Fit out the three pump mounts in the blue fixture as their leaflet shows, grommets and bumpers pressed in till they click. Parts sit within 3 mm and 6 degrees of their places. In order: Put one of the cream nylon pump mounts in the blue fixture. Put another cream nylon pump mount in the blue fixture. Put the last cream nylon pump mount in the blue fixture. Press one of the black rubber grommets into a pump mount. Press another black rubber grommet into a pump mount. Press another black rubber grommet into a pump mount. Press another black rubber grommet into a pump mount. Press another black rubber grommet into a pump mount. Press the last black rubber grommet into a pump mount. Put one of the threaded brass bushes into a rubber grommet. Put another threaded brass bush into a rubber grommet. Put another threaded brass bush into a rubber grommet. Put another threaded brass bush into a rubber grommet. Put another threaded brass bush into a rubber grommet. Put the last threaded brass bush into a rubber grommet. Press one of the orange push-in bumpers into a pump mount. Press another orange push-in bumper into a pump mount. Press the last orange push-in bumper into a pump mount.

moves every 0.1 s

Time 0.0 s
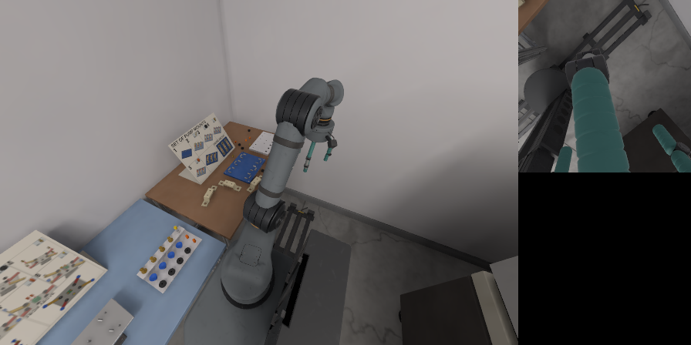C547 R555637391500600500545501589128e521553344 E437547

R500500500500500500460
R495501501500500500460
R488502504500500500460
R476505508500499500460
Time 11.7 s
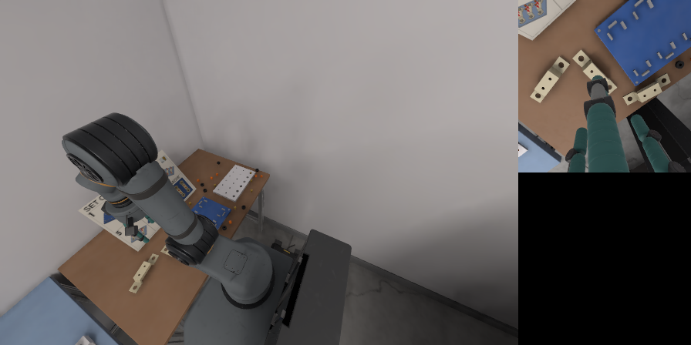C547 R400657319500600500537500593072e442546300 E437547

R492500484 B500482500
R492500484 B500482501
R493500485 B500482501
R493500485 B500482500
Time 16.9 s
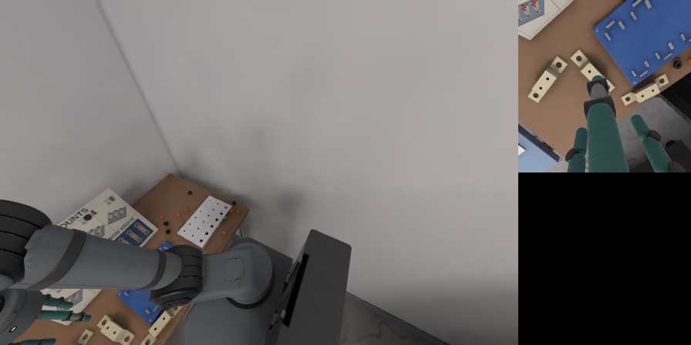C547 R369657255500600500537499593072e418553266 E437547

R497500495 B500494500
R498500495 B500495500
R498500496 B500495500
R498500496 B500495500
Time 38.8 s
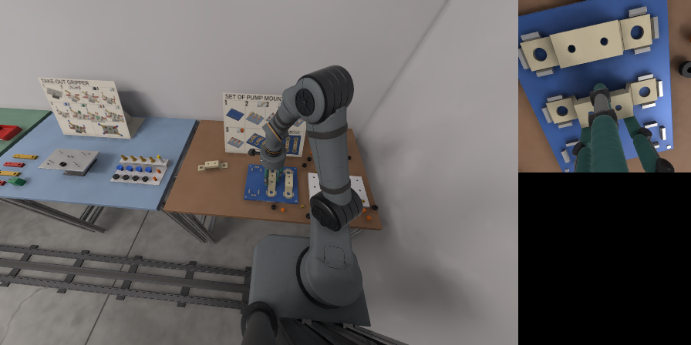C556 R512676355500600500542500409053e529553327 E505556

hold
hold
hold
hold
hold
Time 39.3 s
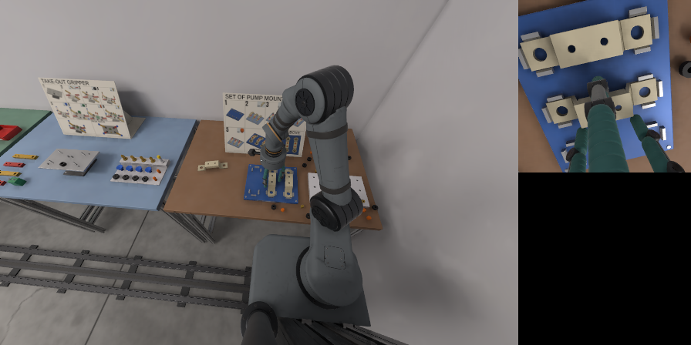C556 R512676355500600500542500409070e529553327 E505556

R500493500
R497485501
R486481504500501500503
R473483508500503500503
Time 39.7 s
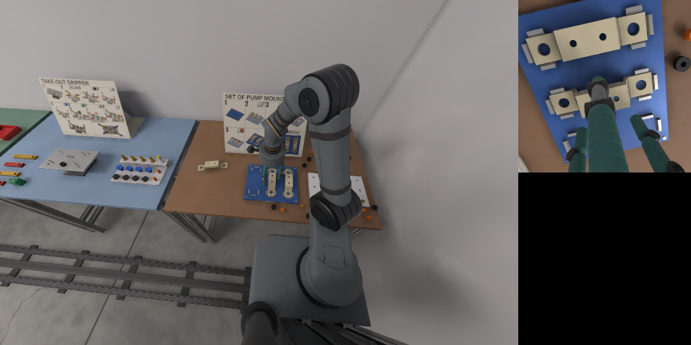C556 R511672355500600500542500409070e529551324 E505556

R460491513500505500500
R452500515500505500500
R450504516500506500500
R450504516500506500500
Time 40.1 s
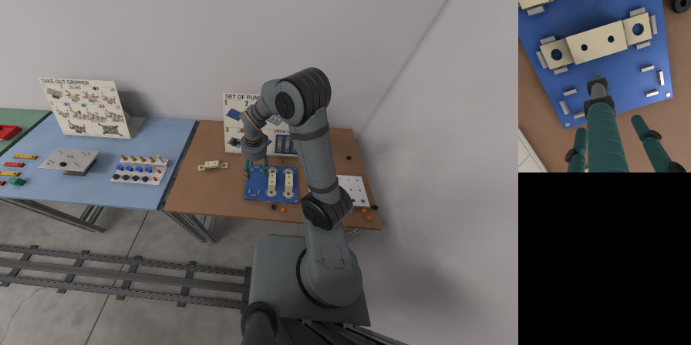C556 R493669361500600500535500406073e517555328 E505556

R450504516501506500500
R450504515501505500500
R450504516501505501500
R450504516501506501500
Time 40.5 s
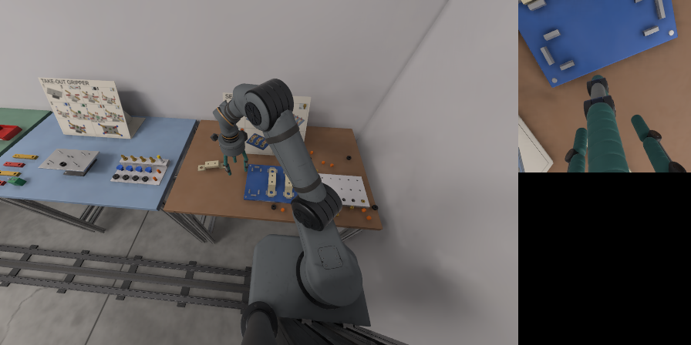C556 R469671368501600499526499403073e501563333 E505556

R450504516501506501500
R450504516501506500500
R451504516501505501500
R454504515501505501500
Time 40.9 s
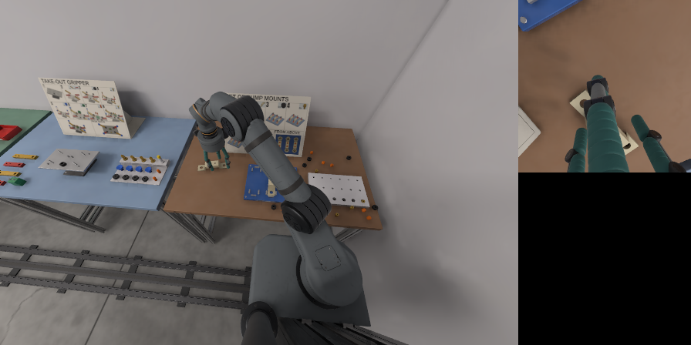C556 R448673375501600499517499401073e485576337 E505556

R466503512501504501500
R478501508
R490500504501501501500
hold
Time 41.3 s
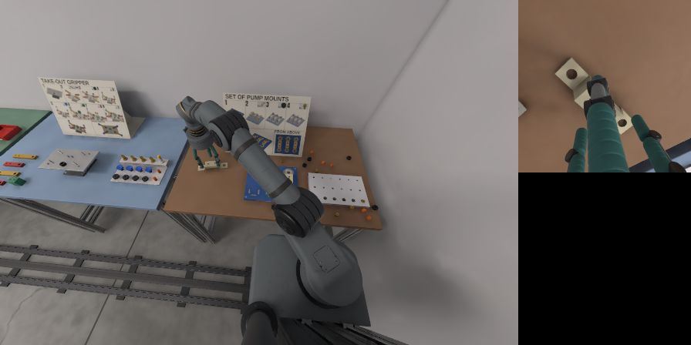C556 R438674378501600499513499401073e477586338 E505556

R500500501
hold
R500501500
R502505499
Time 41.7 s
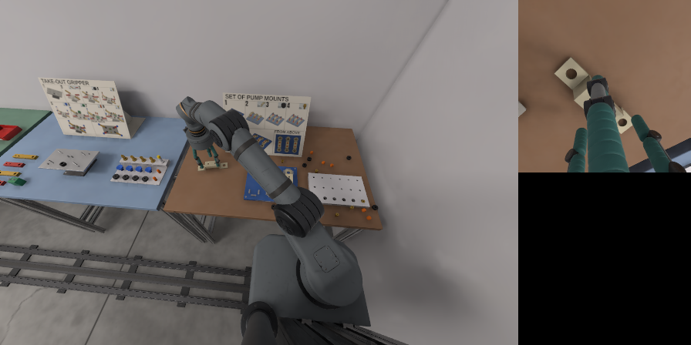C556 R437674378500600500513500401073e477585338 E505556

R503510499501501500500
R502514500
R500514499
R500509500
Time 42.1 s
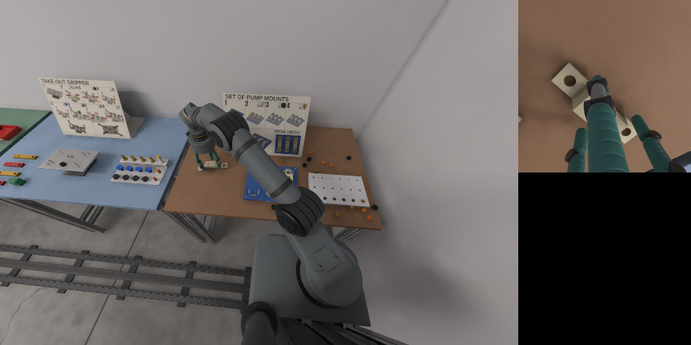C556 R438680378500600500512500401073e477586338 E505556

hold
hold
hold
R500500500500500500460
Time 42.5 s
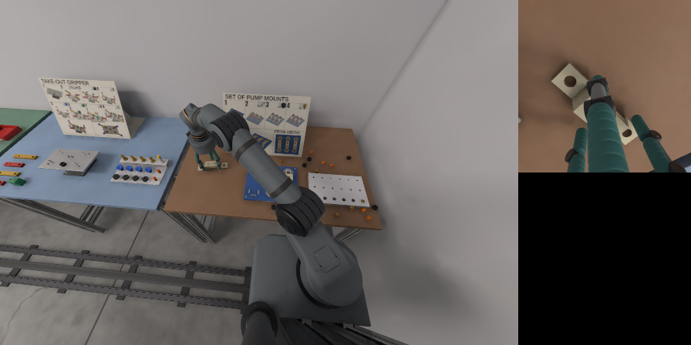C556 R438680378500600500512500401073e477587338 E505556

R500500500500500500460
R500500500500500500460
R500500500500500500460
R500500500500500500460
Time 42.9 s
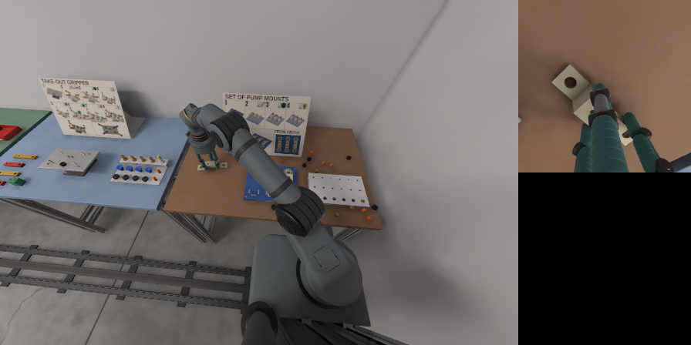C556 R438680378500600500512500401050e477587338 E505556

R500500500500500500490
R500500500500500500490
R500500500500500500490
hold
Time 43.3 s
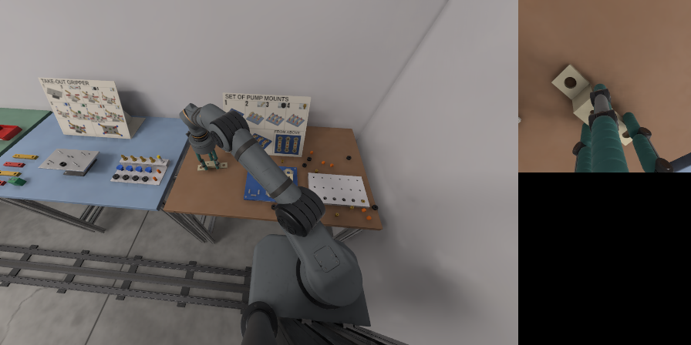C556 R438680378500600500512500401049e477587338 E505556

hold
R500493500
R502485499500499500500
R510478496500493500500
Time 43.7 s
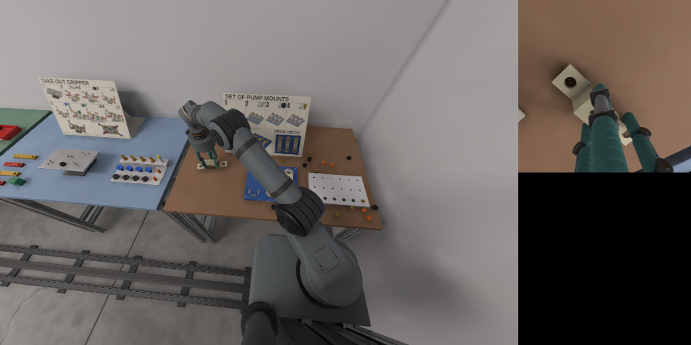C556 R439676378500600501514501401049e478585338 E505556

R520478492499487500500
R528485490499482500500
R533493488499479499500
R534498487499477499500
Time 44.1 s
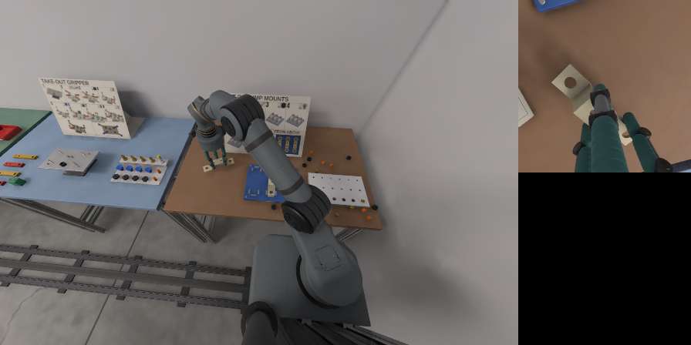C556 R451670373500600501541501409049e487573335 E505556

R535498487500476499500
R535498486500477500500e529483494
R535498486499477499500
R535498487499477499500
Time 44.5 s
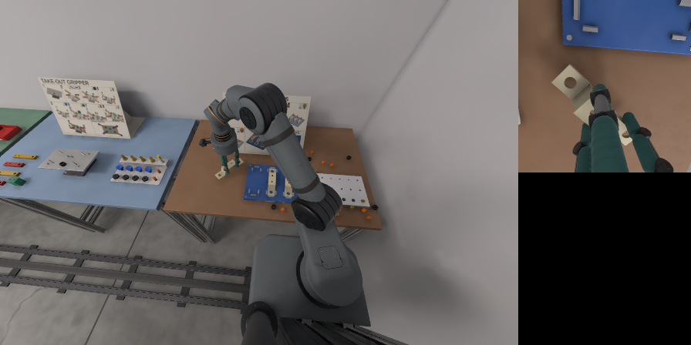C556 R466669368500600501570501429049e499564332 E505556

R534498488499477500500
R535498487499477499500
R535498487499477499500
R535499487499477499500
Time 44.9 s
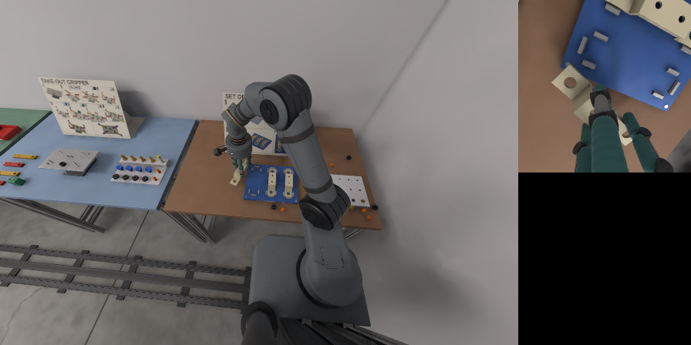C556 R481669362500600501590500457049e511558328 E505556

R535499487499477499500
R534498488499478500500
R530499489500480500500
R520505492500487499500
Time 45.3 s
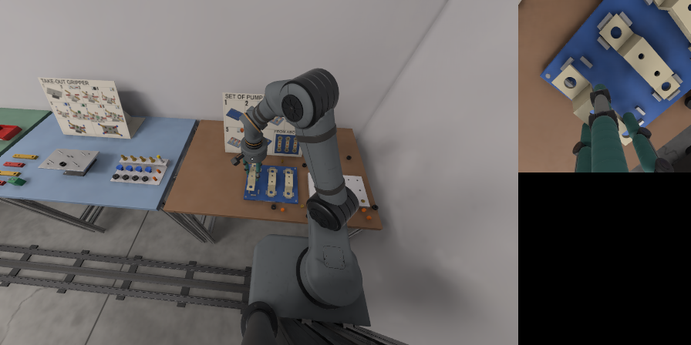C556 R494668357499600501599501487049e521553325 E505556

R510509496499494499500
R503508499499498499500
R501503500500499500500
R500500500
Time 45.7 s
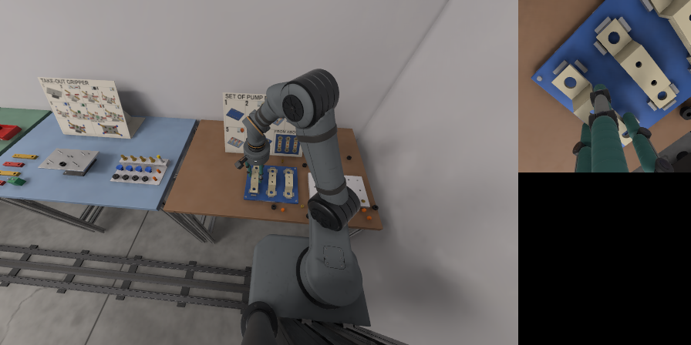C556 R496671357500600500600500491049e522554325 E505556

hold
hold
hold
R500503500
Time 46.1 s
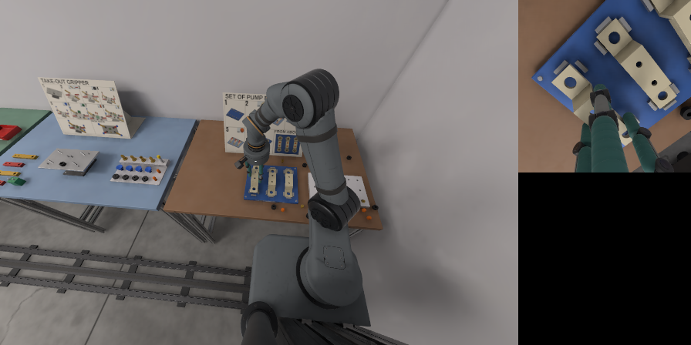C556 R496671357500600500600500491049e522554325 E505556

R500507500
R500510500
R500510500
R500508500
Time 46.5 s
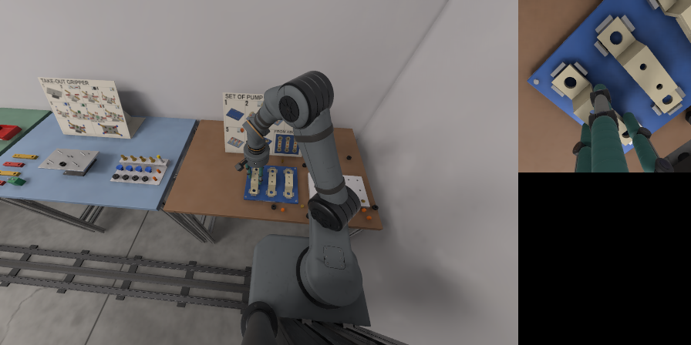C556 R496675357500600500600500490049e521556327 E505556

R500506500500501500521
hold
R500501500500500500500
hold
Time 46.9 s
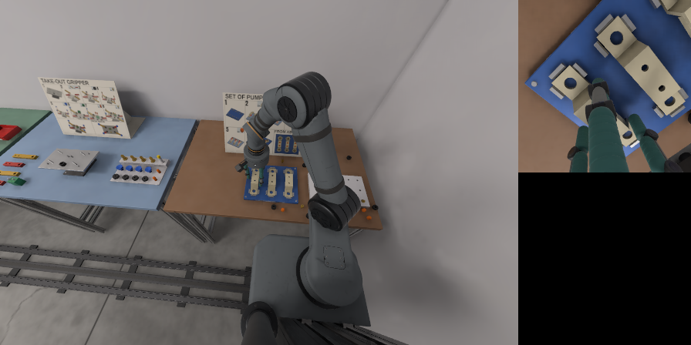C556 R496676357500600500599500490070e520556328 E505556

hold
hold
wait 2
R500493500
R501485499500501500500
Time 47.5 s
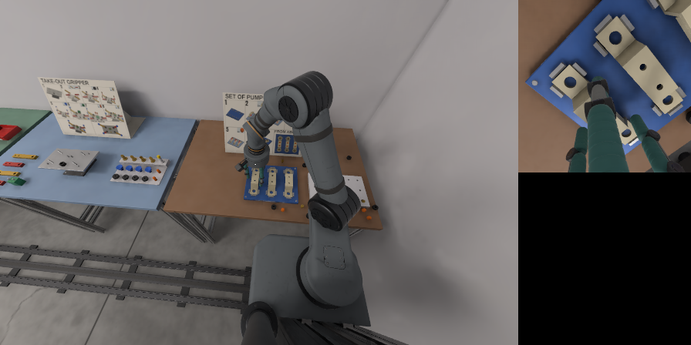C556 R496675357500600500599500490070e521556327 E505556

R506480490500504500500
R512480478500507500464
R518490467500511500500
R522503460499514500500
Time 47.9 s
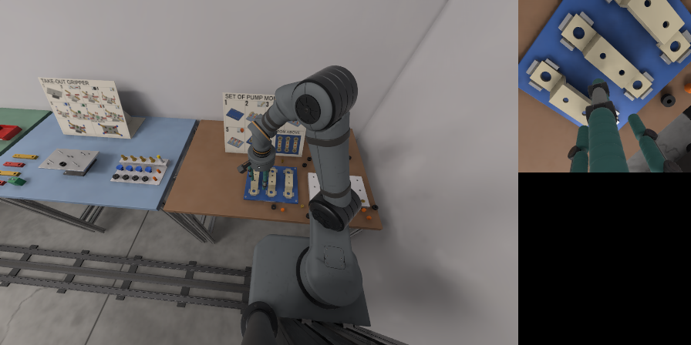C556 R500668348500600501598500480064e527550319 E505556

R524510457499516500500
R524511456499516500500e516495482
R523510457499515500500e519499482
R522510461499514500500e517500483
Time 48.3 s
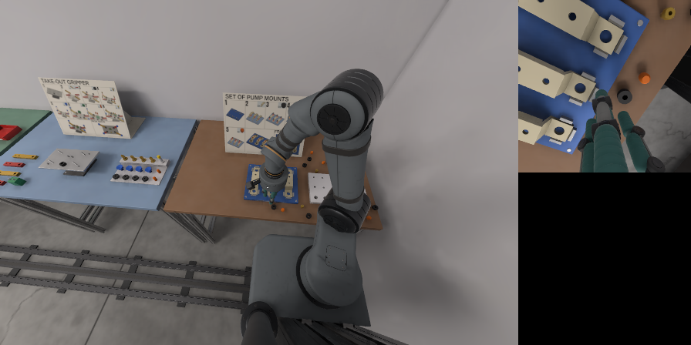C556 R512673328500600501590501455034e533547311 E505556

R514512474499510500500e507505491
R506513488e499508500
R501509497e499506502
R500503499499501500500e498503502
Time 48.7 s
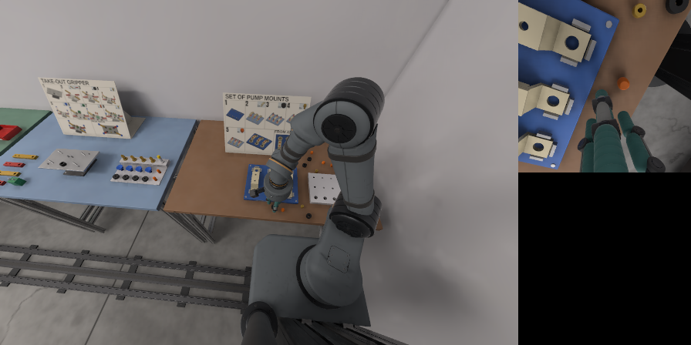C556 R515677323500600501587500450034e535549308 E505556

hold
hold
R500505501
R500510501
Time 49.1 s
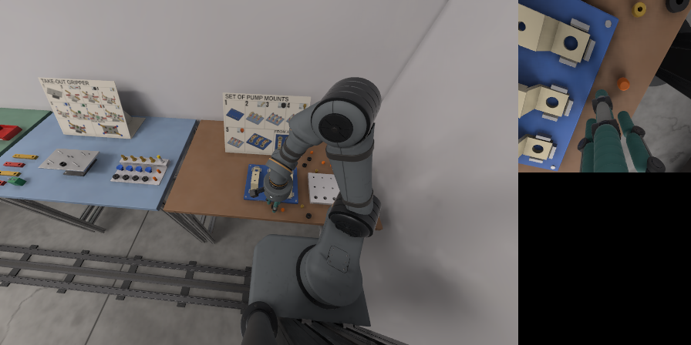C556 R515679323500600500586500449034e534550309 E505556

R500512501e495509505
R500511500e498509503
hold
R500502500
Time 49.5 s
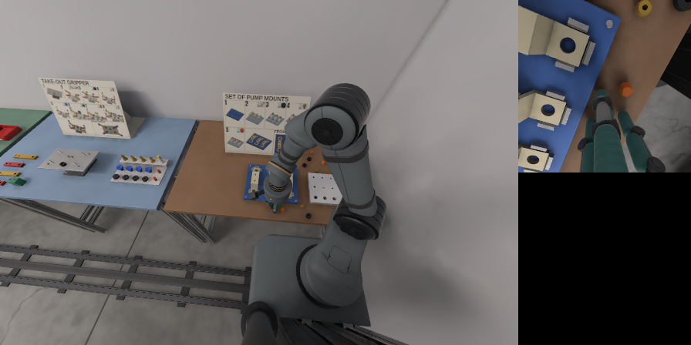C556 R515682323500600500586500449034e532553311 E505556

hold
hold
R500499500500500500487
hold
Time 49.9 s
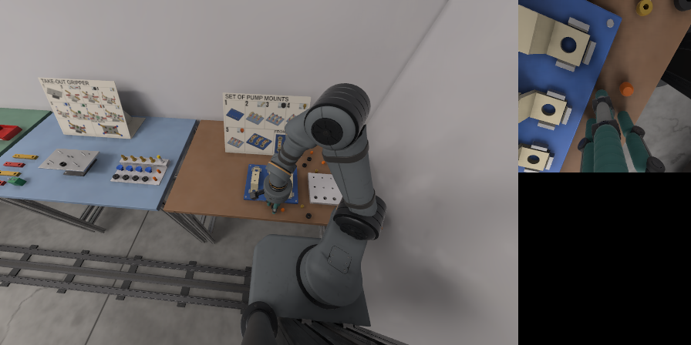C556 R515682323500600500586500449031e532553311 E505556

R500500500
hold
hold
hold
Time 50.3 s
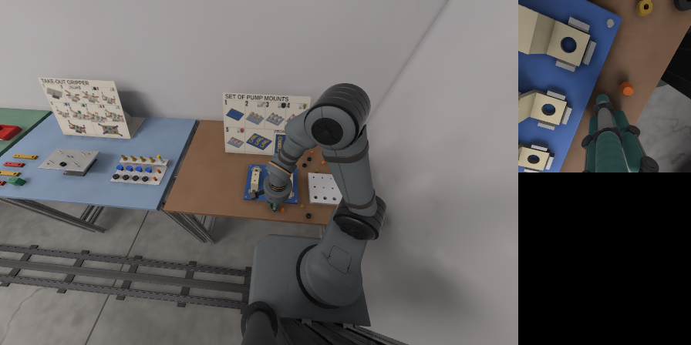C556 R515682323500600500586500449022e532553311 E505556

R500493500
R499484502500498500500e516492491
R495476513500492500500e520492493
R491473524500486500500e514494499
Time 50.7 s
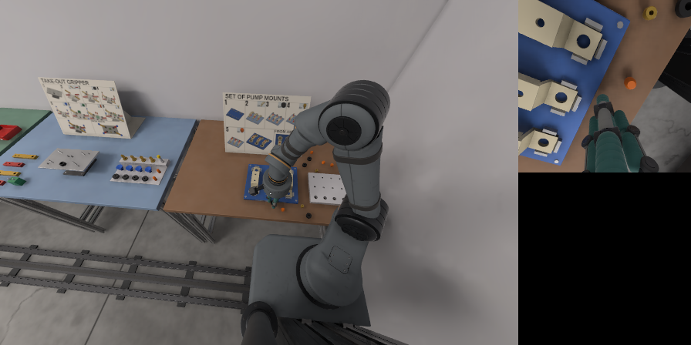C556 R513674327500600500590500456022e537551308 E505556

R486478535500481500500e504498509
R483485541500478500500
R483488543500476499500
R483488542500475500500
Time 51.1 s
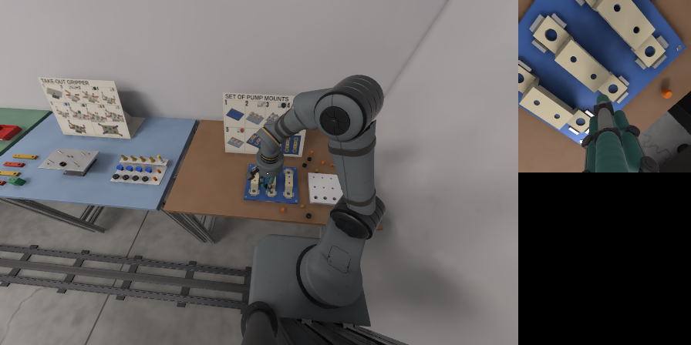C556 R506668343500600499599500488022e537551314 E505556

R483488542501476500500
R483488543501476500500
R483488543501476500500
R483491541501476500500
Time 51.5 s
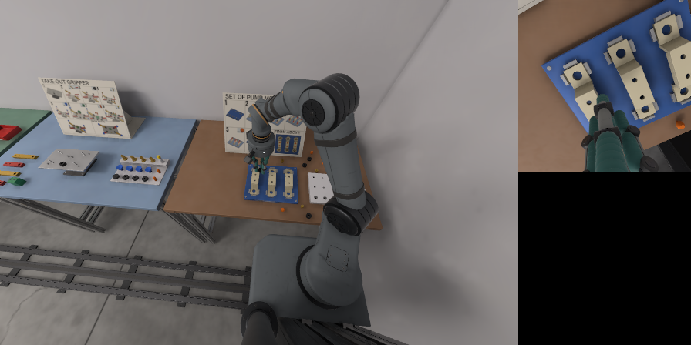C556 R499662362500600499597500523022e532555323 E505556

R486500535501479500500
R489512527501484500500
R494523516502491500500
R498530506
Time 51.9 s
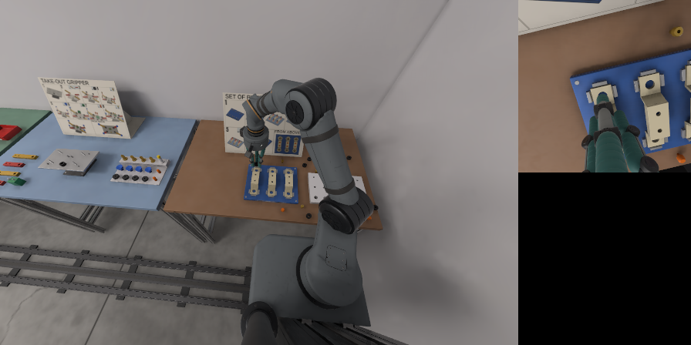C556 R495669371500600499591500542022e526561332 E505556

R500528500
R500520499
R500510500
hold
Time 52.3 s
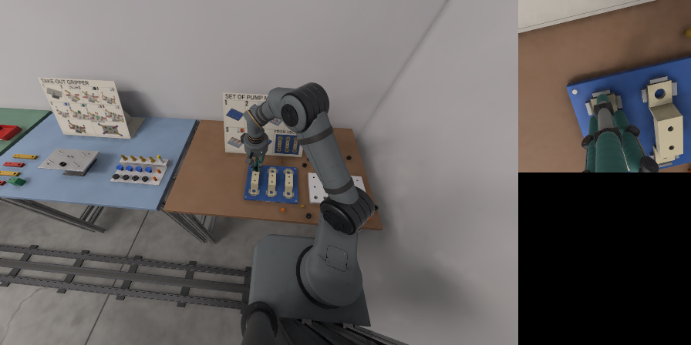C556 R495676371500600500591500542022e524565335 E505556

hold
hold
R500503499
R500505499
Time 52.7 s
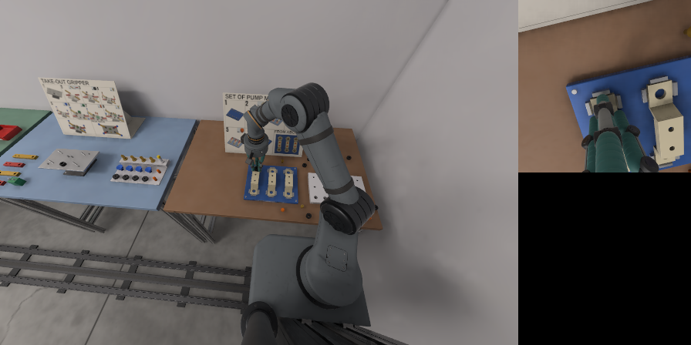C556 R495677371500600500591500542022e524565335 E505556

R500505499
R500504500
hold
hold
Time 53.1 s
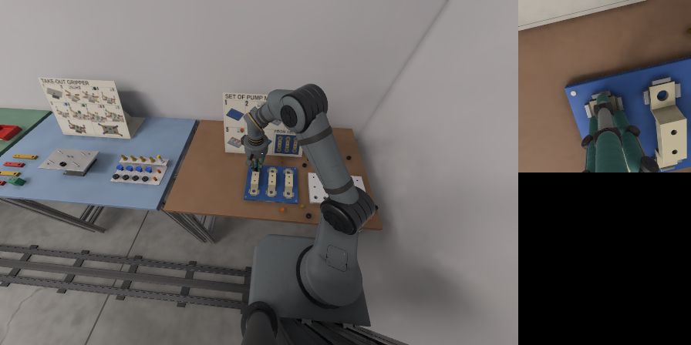C556 R495678371500600500591500542022e523566335 E505556

R500500500500500500490
R500500500500500500490
R500500500500500500490
hold
